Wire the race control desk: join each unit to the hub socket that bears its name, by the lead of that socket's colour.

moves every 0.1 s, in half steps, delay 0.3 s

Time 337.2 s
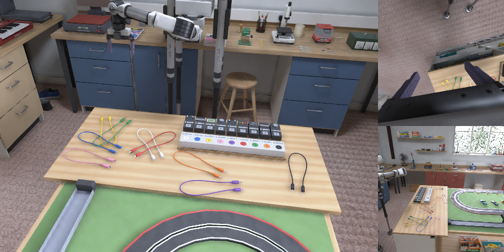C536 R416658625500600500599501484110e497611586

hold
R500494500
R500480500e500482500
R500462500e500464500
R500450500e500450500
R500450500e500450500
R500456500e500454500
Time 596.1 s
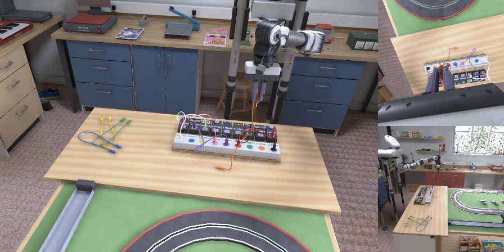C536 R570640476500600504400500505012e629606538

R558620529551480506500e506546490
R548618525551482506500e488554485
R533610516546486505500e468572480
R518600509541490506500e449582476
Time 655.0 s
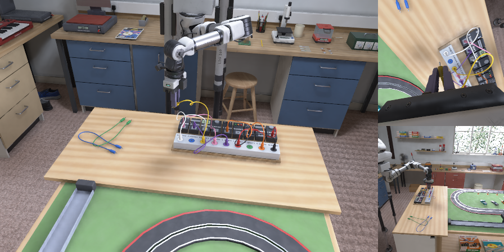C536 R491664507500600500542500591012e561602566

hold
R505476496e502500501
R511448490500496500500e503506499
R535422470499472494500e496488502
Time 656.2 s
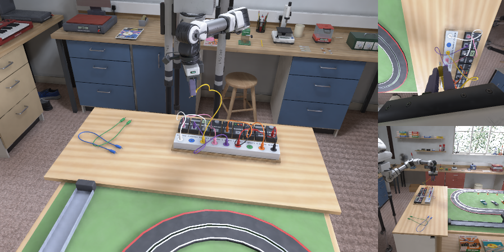C536 R512641493512599505468499595012e553592565

R564500511515402488500
R560508521517402492500
R559514527518402494500
R557522533517402499500
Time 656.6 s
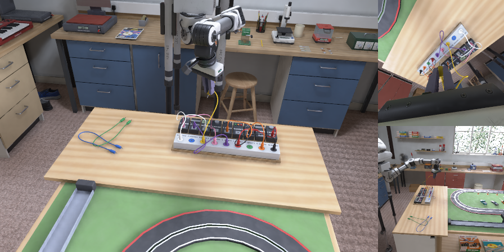C536 R527639491513597521415500553012e550593563

R557528538518402502500
R554534543517402503500
R551540543516402508500e577510557
R548548548514402511500e589508577
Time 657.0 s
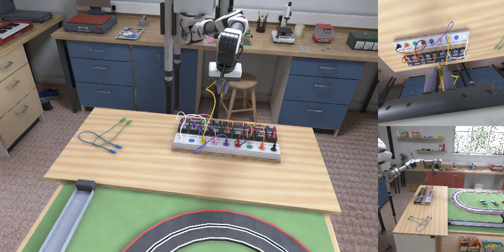C536 R538642496495593536401500487012e556598565

R548552551513402513500
R545560556510402514500
R542564557508402514500e599524637
R537572561504402517500e592530651
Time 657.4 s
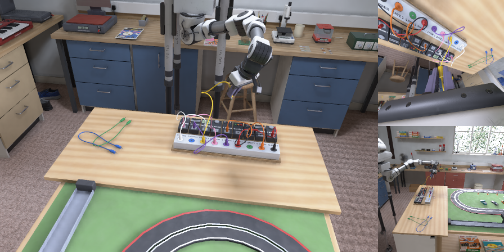C536 R549651505465588533431500428012e574600579

R536580563501402517500
R534588563498402518500
R533596565496402518500
R529604563492404516500
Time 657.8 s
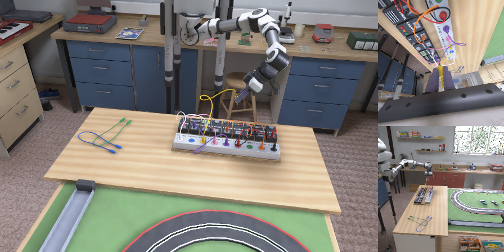C536 R557664517442581504492500400012e591604608

R524612560492408514500
R517612548492430509500
R511606535494454506500
R506584518496478502500
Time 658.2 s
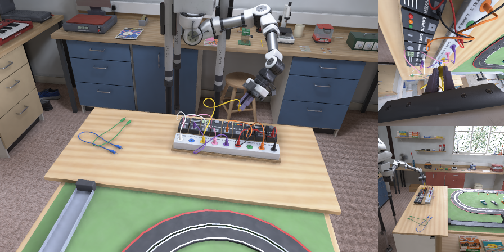C536 R563684530444573462557500418012e596608639

R501556506
R501528498
hold
R500500500
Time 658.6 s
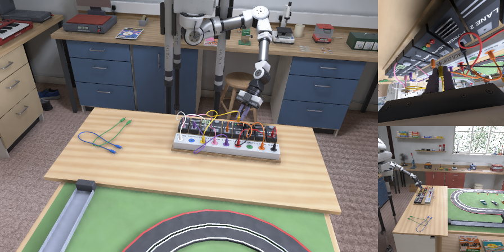C536 R565703536455569444578500437012e597615645

hold
hold
hold
R500508496
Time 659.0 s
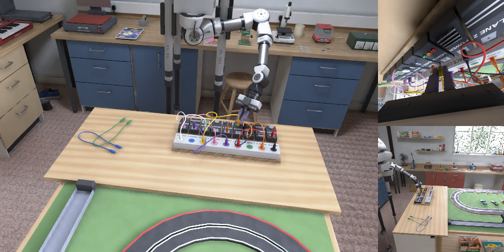C536 R565705536455570444578500437012e597616645

R501516491
R501516484
R500508477
R502500473
R500498477
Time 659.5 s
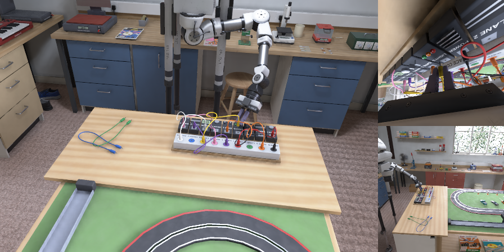C536 R565707535455570444578500437012e598617643

R501500487
hold
R502504501
R500508500
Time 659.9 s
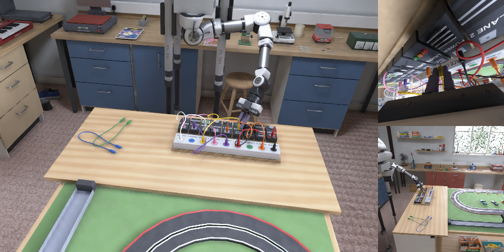C536 R565708530455570444578500437012e598618638

R500512500
R500512500
R501510503
hold
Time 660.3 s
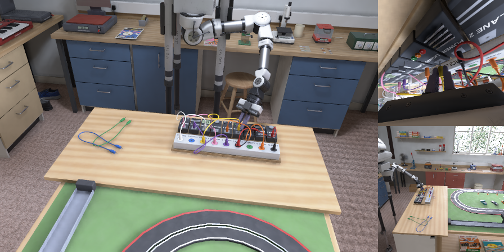C536 R565709530455570444578500437012e599619638

hold
R500516500
R500526500
R500530500
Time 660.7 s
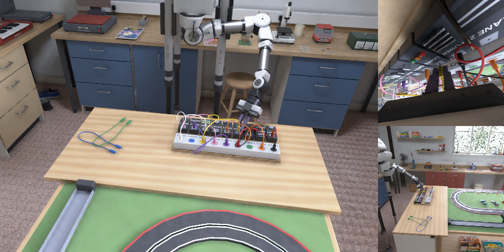C536 R565709529455569444578500437012e599620639

R501530503
hold
hold
R501510503
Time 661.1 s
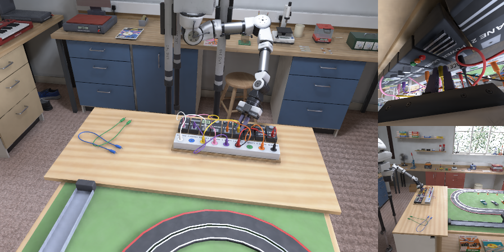C536 R565712529454569443578500437012e599623638

R501502503
R499498502
R501496503
hold
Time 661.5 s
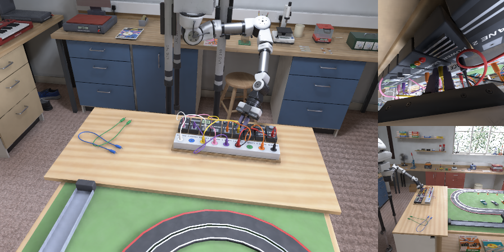C536 R565712529454568443578500437012e599622638

hold
R501496503501502498516
hold
hold
hold
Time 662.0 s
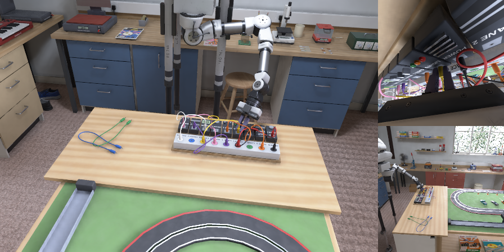C536 R565712529455569444578500437012e599621637

hold
hold
Re501516506
Re502534523
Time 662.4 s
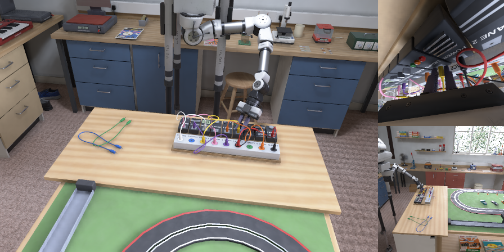C536 R565711530455570444578500437028e599620637

Re502548527
Re501550529
Re501554529
hold
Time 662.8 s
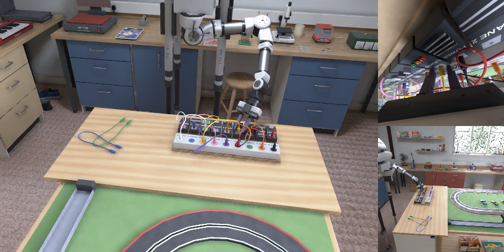C536 R565711530455570445577500437028e599625641

hold
R503486502
R506464509
R507426516504498498500
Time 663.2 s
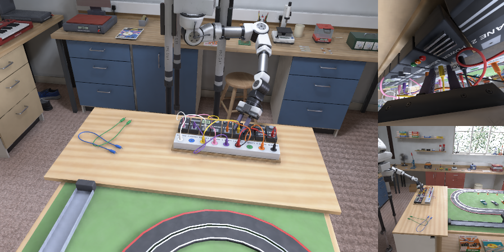C536 R565711530455570445577500437028e599632644

R502390520510498492500e492474547
R484374518519500484500e490432520
R463378515529500476500e484382476
R430390506537506471500e474334425
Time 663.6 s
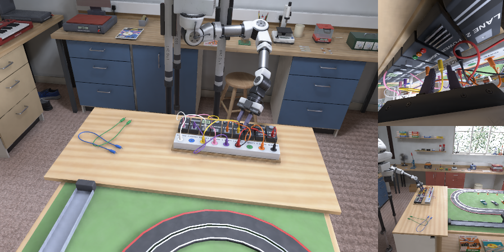C536 R566701532456571445578500437028e598625649

R407406499538514469500e475386407
R392422492536524468500e483440388
R385436488533532466500e485476368
R377454485530538467500e478492350
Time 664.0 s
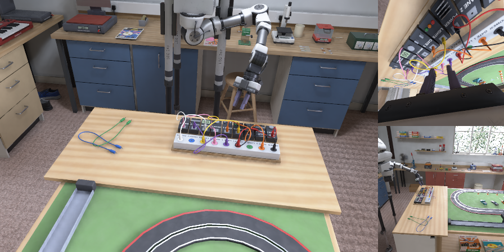C536 R557678534469587463576500435028e594600639

R371470484527542468500e462492337
R370484482523542467500e445500331
R371490481519540465500e423496332
R368498481517540466500e407510336
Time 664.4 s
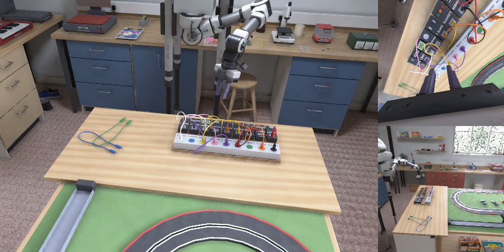C536 R533666532485598489559500420028e589597610

R366502480514540466500e386500349
R366508480510540469500e370498365
R367512479507540469500
R366522480505538470500
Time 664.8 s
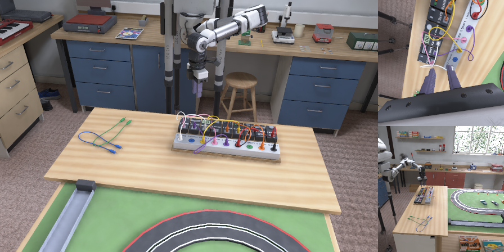C536 R507664529508600503534500406028e571597578

R369532480502538471500
R372544479501536472500
R375552481500536474500
R378560481497534475500e336534461
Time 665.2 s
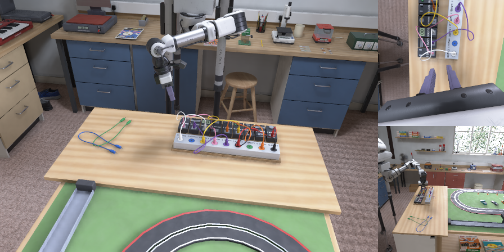C536 R481668525531595503508500400028e541597557

R378564481495534474500
R381568480494534475500
R382572481493534477500
R388580480492532479500
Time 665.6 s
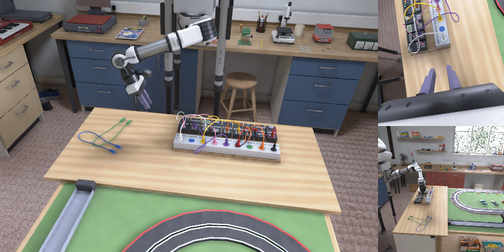C536 R456678521548587493484501401028e508604548

R394588481489532479500
R410594482490528482500
R430596484492522486500
R456586487495514492500
